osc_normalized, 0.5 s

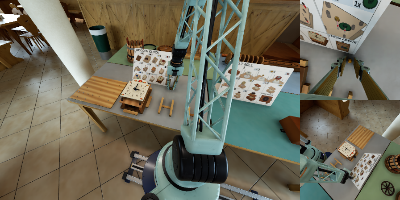R 553 -347 18, 0 -1 -100, -63 -78 1, 33. Base. Head -30 50. Camera 47 172 671, 55 -32 -77, -50 -87 0

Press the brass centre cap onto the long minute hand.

[0.000, 0.001, -0.002, 0.000, 0.000, 0.000, 0.90, 0.000, 0.000, 0.000, 0.000, 0.000]
